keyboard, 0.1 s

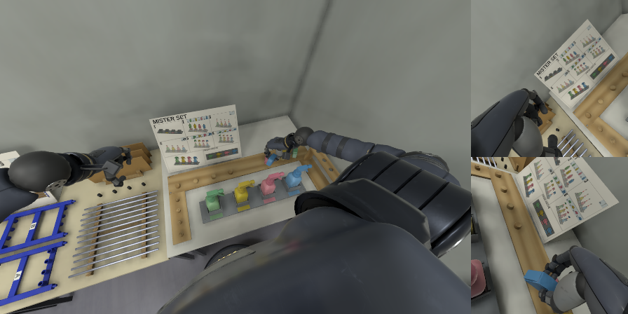R 182 683 456, 7 100 -5, -80 9 60, 17, tips 15 28 124, 24 61 125, 5 60 125, -10 41 57, -22 41 51. L -336 457 250, 0 100 0, 5 0 -100, 24, tips 16 -20 106, 17 -74 107, 6 -44 74, -10 -40 66, -21 -39 59. Base. Head -31 56. Camera 817, 0 83 56, 100 0 0

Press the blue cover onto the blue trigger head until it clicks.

R> d12 r13 s9 k1 e4 l1 x15 L> x1
